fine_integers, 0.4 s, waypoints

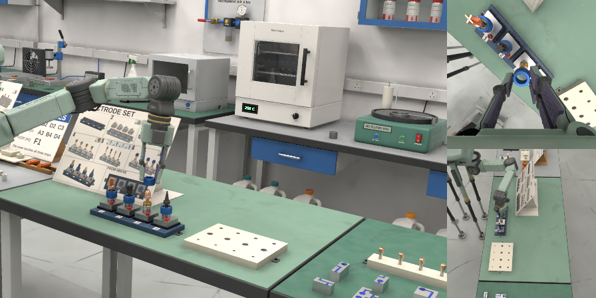R 471 -452 146, -9 8 -99, 71 -70 -12, 30. Base. Camera -747 -1431 584, 83 51 -22, 53 -84 7
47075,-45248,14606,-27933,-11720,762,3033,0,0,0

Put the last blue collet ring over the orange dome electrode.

46896,-45045,13925,-27938,-11726,760,2125,-4,-4,0
